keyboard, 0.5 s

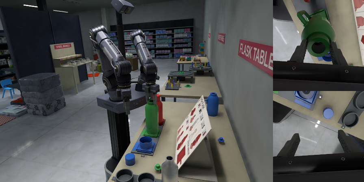R -77 382 898, 0 100 0, 20 0 -98, 84. L 72 439 1131, 0 100 1, 74 1 -67, 49. Base. Camera 690, -2 30 95, 100 6 0

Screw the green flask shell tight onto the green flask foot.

L> f6 x10
